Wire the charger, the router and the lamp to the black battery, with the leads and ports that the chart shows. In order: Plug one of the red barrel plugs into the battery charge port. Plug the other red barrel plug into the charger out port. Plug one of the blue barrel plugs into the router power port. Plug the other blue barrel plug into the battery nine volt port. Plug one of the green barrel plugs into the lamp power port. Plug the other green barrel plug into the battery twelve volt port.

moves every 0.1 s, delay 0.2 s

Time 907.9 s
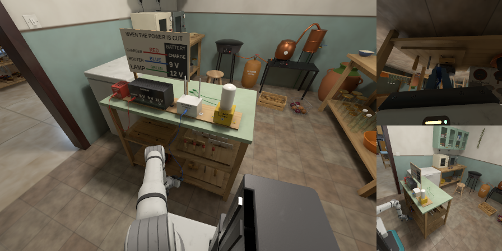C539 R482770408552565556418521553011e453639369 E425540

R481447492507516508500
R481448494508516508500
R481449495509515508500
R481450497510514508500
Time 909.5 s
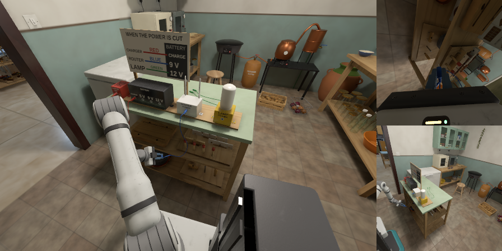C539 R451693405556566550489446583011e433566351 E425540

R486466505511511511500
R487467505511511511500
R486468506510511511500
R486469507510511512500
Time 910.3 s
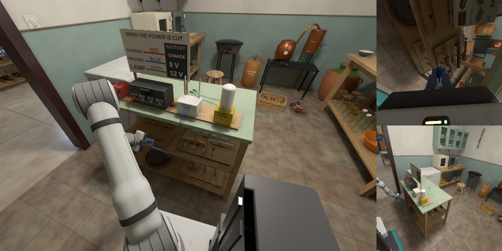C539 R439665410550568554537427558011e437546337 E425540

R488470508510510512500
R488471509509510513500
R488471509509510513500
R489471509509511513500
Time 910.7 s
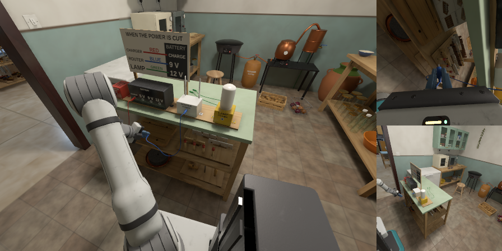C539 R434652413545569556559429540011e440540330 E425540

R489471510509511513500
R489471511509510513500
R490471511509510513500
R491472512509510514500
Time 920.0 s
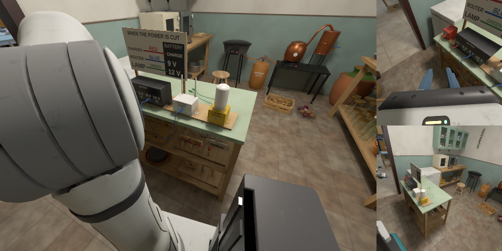C539 R406559391463567564586500551033e478514273 E425540

B464499535
R500500499 B463499536
B461498539
B459497540
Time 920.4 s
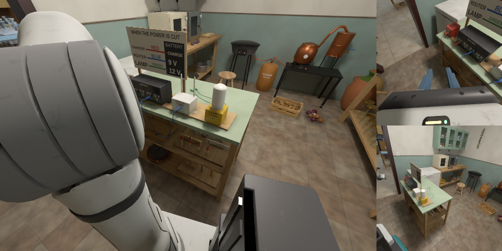C539 R406559391463567564586500551033e478514273 E425540

B457497541
B456497541
B454497541
B452497543
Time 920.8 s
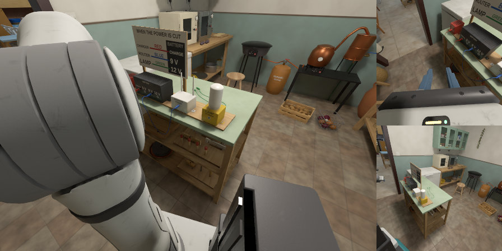C539 R406559390463567564586500551033e479514273 E425540

B451496544
B449496544
B448496544
B446495545
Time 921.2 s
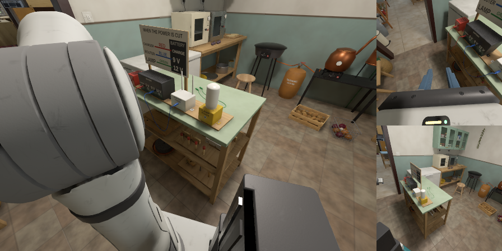C539 R406559390463567564586500551033e479514272 E425540

B446495545
B445495544
B443495543
B442495541
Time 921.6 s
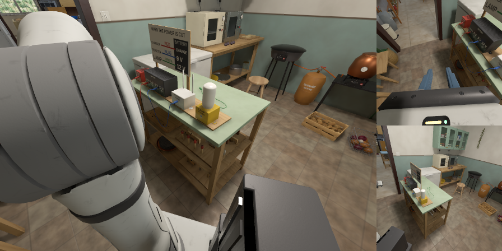C539 R406559390463567564586500551033e476514273 E425540

B442495543
R498500500500499500500 B441494543
B439494541
B439495541
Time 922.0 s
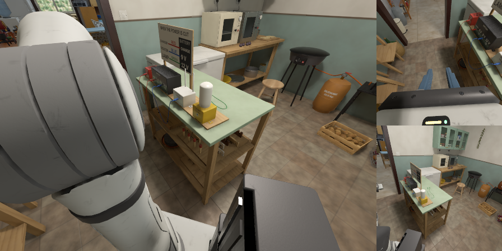C539 R406559390463567564586500551033e480514273 E425540

B437495541
B437495540
B437496542
B436495544
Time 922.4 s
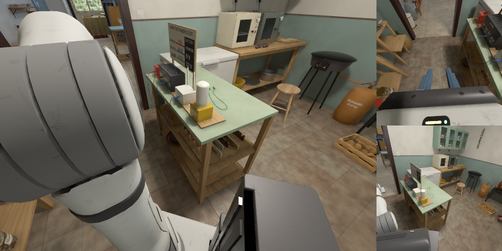C539 R406559390462567564586500551033e479514272 E425540

B436495542
B436496544
B435495544
B436495543
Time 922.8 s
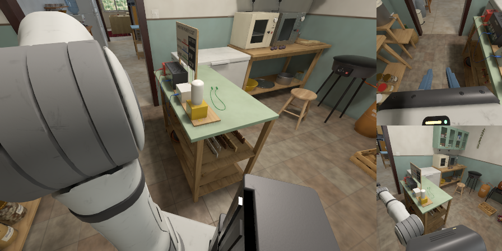C539 R406559390462567564586500551033e480514273 E425540

B437496544
B437495543
B438495541
B439495542
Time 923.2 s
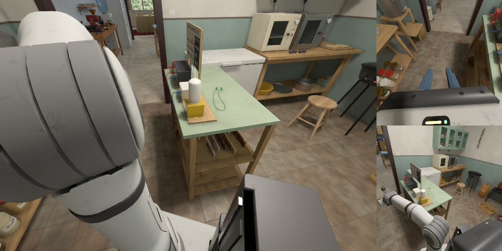C539 R406559391462567564586500551033e480514273 E425540

B438493542
B440495540
B441495541
B441494539
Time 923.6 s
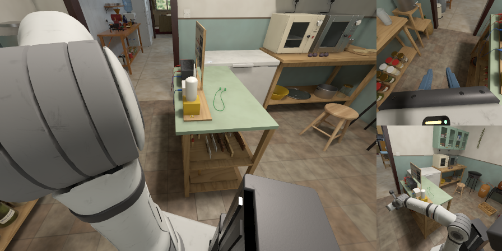C539 R406559390462567564586500551033e479514272 E425540

B442495539
B443494541
B444494540
B446494537
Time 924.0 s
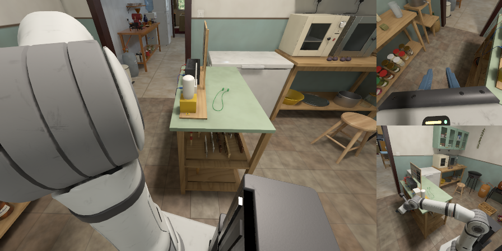C539 R406559391462567564586500551033e479514273 E425540

B447494537
B447493536
B448493536
B450494534
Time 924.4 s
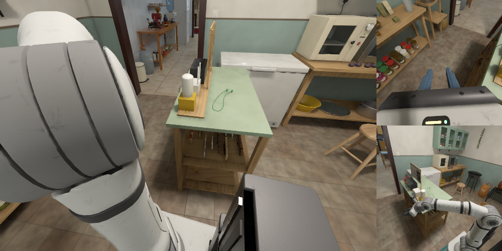C539 R406559390462567564586500551033e479514273 E425540

B451493533
B452493532
B454493531
B456493528
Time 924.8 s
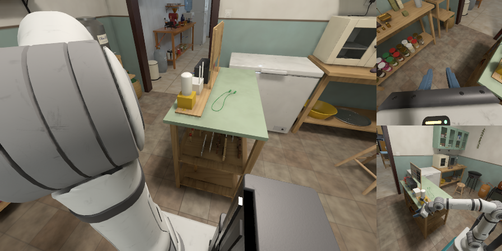C539 R406559390462567564586500551033e479514272 E425540

B458493527
B459493527
B460492526
B461493523
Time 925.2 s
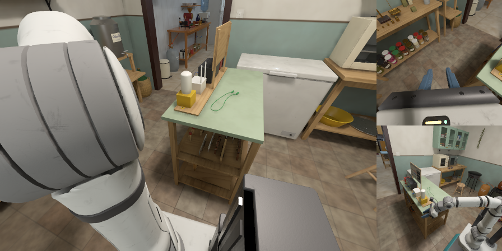C539 R406559391462567564586500551033e478514273 E425540

R500500500 B463493521
B465493519
B467493516
R500500500 B469493513
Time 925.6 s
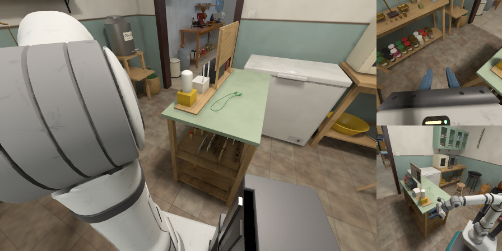C539 R406559391462567564586500551033e478514273 E425540

B471493511
B473493509
B475494507
B477494506
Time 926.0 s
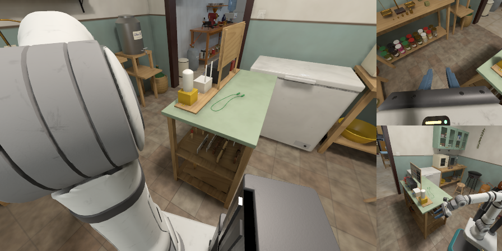C539 R406559391462567564586500551033e477514273 E425540

B479494506
B482494505
B484494505
B486494506
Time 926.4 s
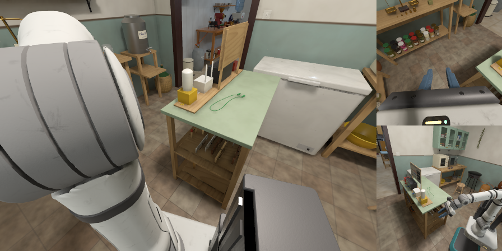C539 R406559391462567564586500551033e477514273 E425540

B488494505
B490494504
B493493504
B495493504
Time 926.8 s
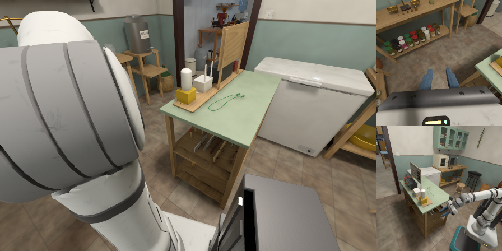C539 R406559391462567564586500551033e476514273 E425540

hold
B496493506
B493493509
R501500500 B489493512
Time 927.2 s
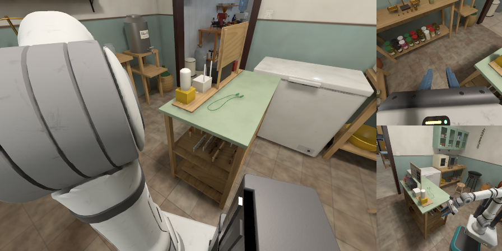C539 R406559391462567564586500551033e476514273 E425540

B485494512
B481494513
B478494514
B475494516
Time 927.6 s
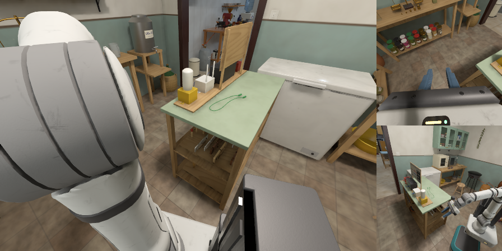C539 R406559391462567564586500551033e477514273 E425540

B472495519
B468495520
B465495524
B462496527
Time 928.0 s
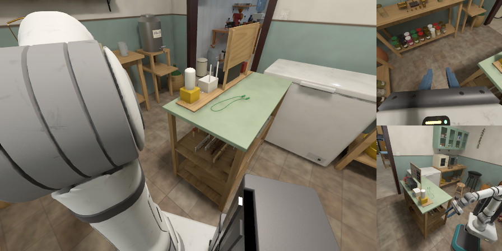C539 R406559391462567564586500551033e478514273 E425540

R500500499 B459496531
B456496536
B455496540
B453496543
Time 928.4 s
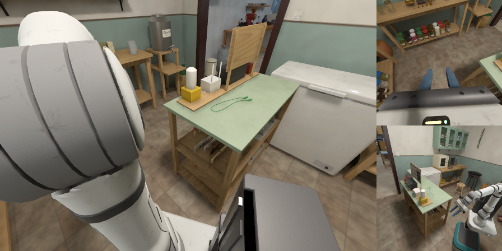C539 R406560390462567564586500551033e479514273 E425540

B450495547
B447495548
B446496551
R500500500 B445496553
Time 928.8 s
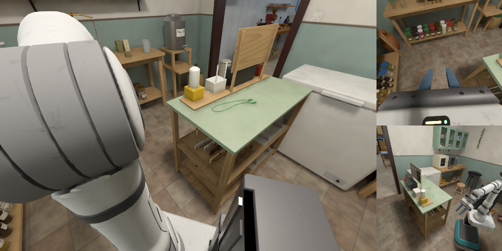C539 R406559390462567564586500551033e479514272 E425540

R499500500 B443495555
B441494556
B441495556
B440494558
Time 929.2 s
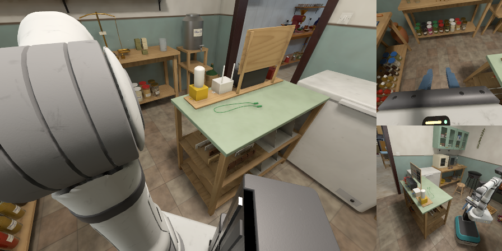C539 R406560390462567564586500551033e477514273 E425540

B438493556
B438495555
B438495557
B438493556
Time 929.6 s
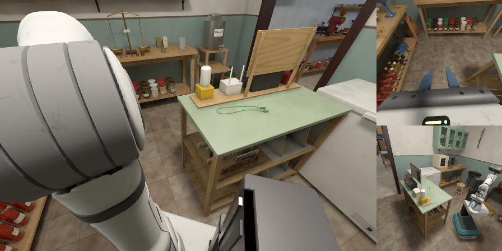C539 R406559390462567563586500551033e479514272 E425540

B438494556
B439494554
B439493553
B441494552
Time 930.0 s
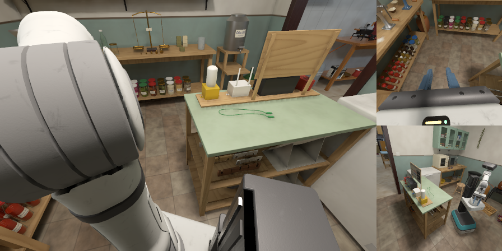C539 R406559390462567564586499551033e480514273 E425540

B441492553
B443493552
B446494549
B447492545
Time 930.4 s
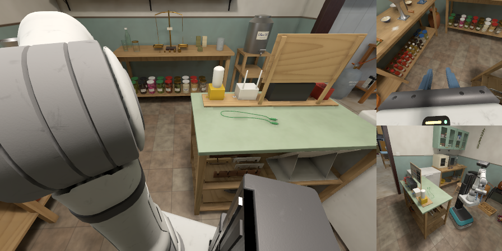C539 R406559390462567563586500551033e478514272 E425540

B448492543
B451493542
B452491540
B454492538
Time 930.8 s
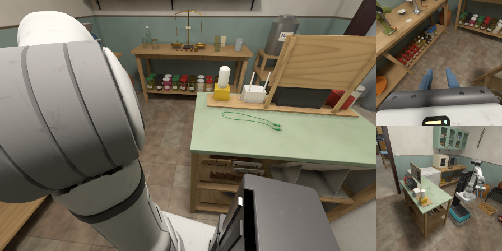C539 R406559390462567564586500551033e479514273 E425540

B457492537
B459491533
B462491531
R499500500 B465491530
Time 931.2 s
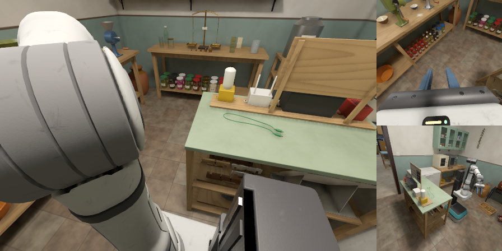C539 R406559390462567564586500551033e478514273 E425540

B467491527
B470491524
B473491519
B476491516
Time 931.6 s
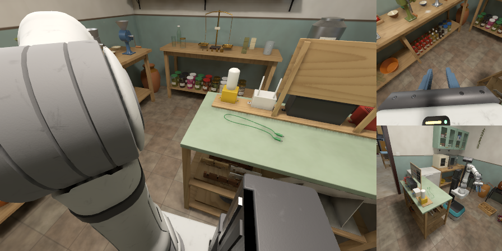C539 R406559391462567564586500551033e477514273 E425540

B479491512
R500500500 B483491509
B486491505
B489491504
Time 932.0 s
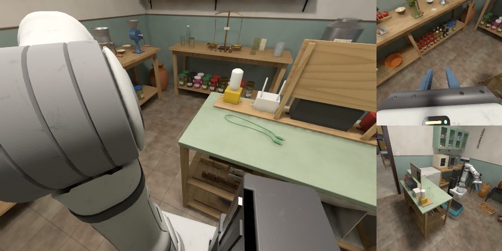C539 R406559391462567564586500551033e477514273 E425540

B493491502
hold
hold
hold
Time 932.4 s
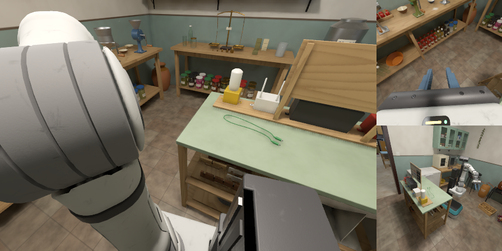C539 R406559390462567564586500551033e476514273 E425540

hold
R511503500498504500500 B500500500
R524506501496508500500
R535509501495512501500
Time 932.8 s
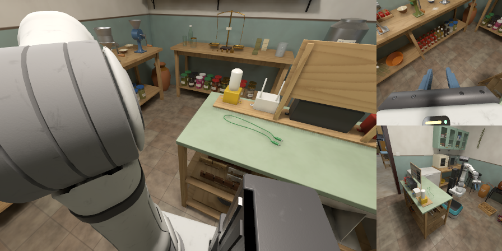C539 R408560391463568564587500549033e476514273 E425540

R543511501494515501500
R546512501493516501500
R547512501493517500500
R547512501493518500500
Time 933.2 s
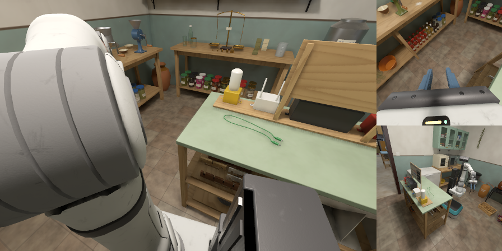C539 R425564391475573564595505531033e478514269 E425540

R546512500493518500500
R545512501494518500500
R544511501494518500500
R544511500494518501500
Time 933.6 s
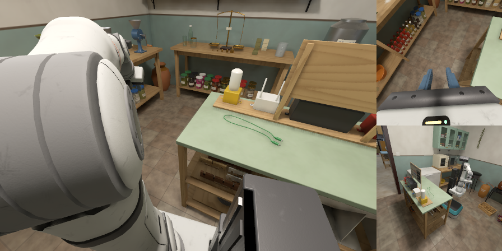C539 R443569392490579561599507507033e478514268 E425540

R544512500495518500500
R543512499495518500500
R542511500495518500500
R542511500495518500500
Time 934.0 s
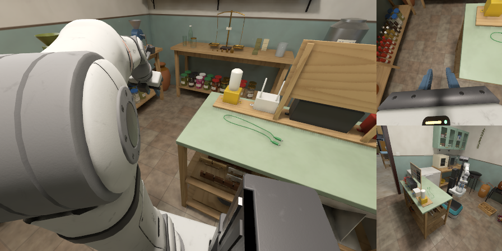C539 R462574392505583555598508480033e477514269 E425540

R542511499495518499500
R541511499495518499500
R541511499496518499500
R541510499496518499500
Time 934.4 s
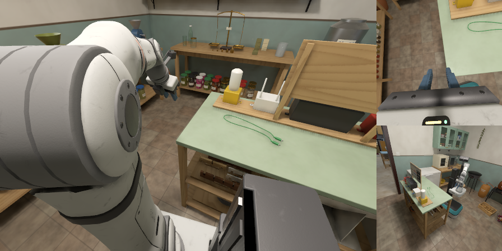C539 R482580392520588544587505451033e476514275 E425540

R541510499496518499500
R541511499496518499500
R540511498496518499500
R540511498497518498500
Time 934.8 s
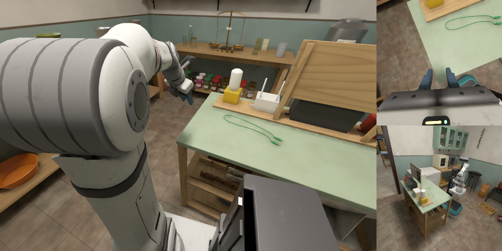C539 R500584392531590531571500429033e476514282 E425540

R540511499497519498500
R541511499497519498500
R541511498497518498500
R541511497497518497500
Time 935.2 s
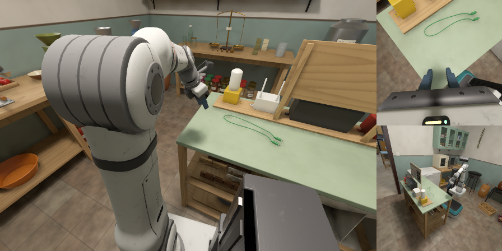C539 R518589392540590517548495412033e479516292 E425540

R541511498498518497500
R541512499498518497500
R542512498498518496500
R542512498498518496500
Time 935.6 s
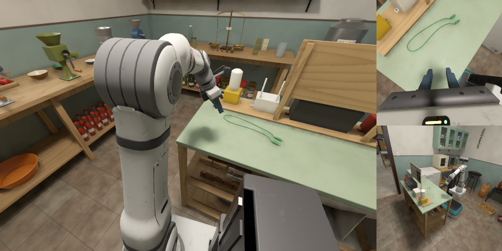C539 R536594391546589501522490403033e484519304 E425540

R542512497498517495500
R542512497499517495500
R542512498500517494500
R543513498500517494500
